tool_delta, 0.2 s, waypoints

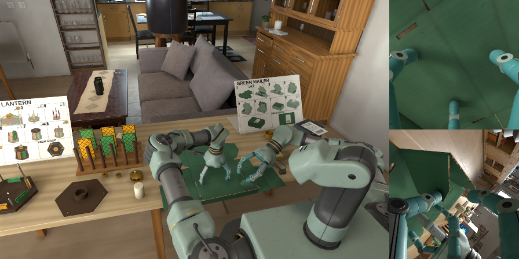R 216 709 718, -70 57 -43, -49 -82 -30, 43, tips 0 -29 146, 26 15 147, -26 15 147. L 89 784 803, -3 100 9, -25 -9 96, 112, tips 0 63 146, 56 -32 147, -56 -32 146. Base. Camera 1605, 1 56 83, 100 -1 0

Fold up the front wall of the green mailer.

R511507522500509494499t500500500i501500499m500500500 L502497510499501501485t500500500i493502501m511498501 B500500501
